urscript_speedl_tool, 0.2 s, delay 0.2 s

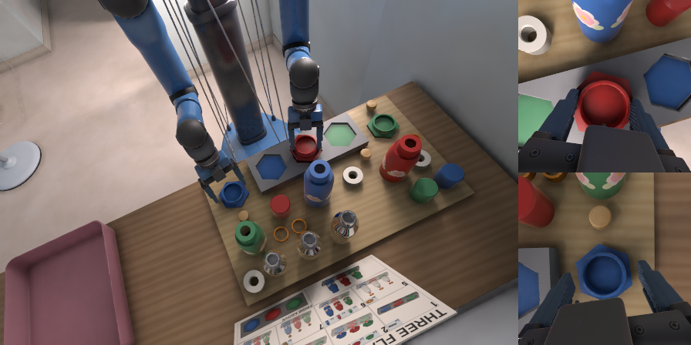R -214 760 321, 22 92 -33, -84 0 -54, 89. L 31 742 450, -1 92 -39, -100 0 3, 71. Base. Camera 829, -14 89 43, 99 15 0

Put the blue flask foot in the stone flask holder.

speedl(in_tool([0.002, -0.011, 0.008, 0.00, 0.00, 0.00]), a=5) # right
rq_move(14) # right
speedl(in_tool([-0.010, -0.010, 0.016, 0.00, 0.00, 0.00]), a=5) # left
rq_move(79) # left
set_base([0.000, 0.000, 0.00])
